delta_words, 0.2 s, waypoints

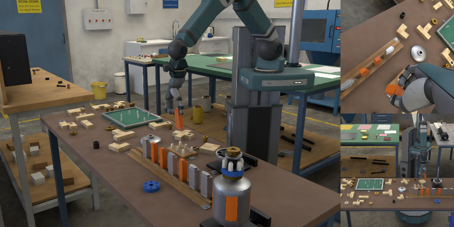R 35 358 1184, 39 80 -46, -52 60 61, 11, tips 16 47 122, 23 72 99, 5 74 105. Base. Camera 569, -1 29 96, 100 2 0

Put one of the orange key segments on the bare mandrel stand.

R right 37 up 3 near 15 ccw 17 close 11t502517492i500497499m500496500 B500500500
